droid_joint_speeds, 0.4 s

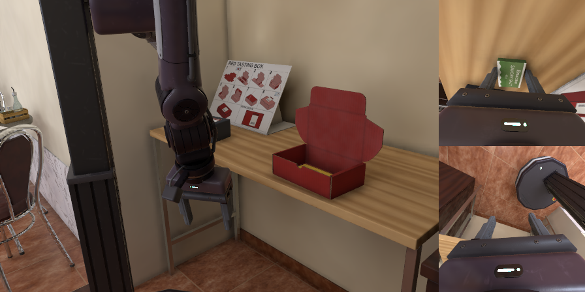R joints 16 95 -105 118 7 -10 31, 117 -358 99, 15 21 -97, -82 57 0, 72. L joints 6 58 -28 38 -53 11 -3, 302 589 15, 17 -20 -97, 75 66 0, 60. Torso joints 932. Base. Camera -18 -991 481, 24 91 -33, 96 -27 -6

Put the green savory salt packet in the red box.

[0.00, 0.00, 0.00, 0.00, 0.00, 0.00, 0.00, 0.34, -0.06, 0.04, 0.05, 0.09, 0.00, -0.01, 0.04, 0.59, 0.000, 0.000, 0.000, 0.000]
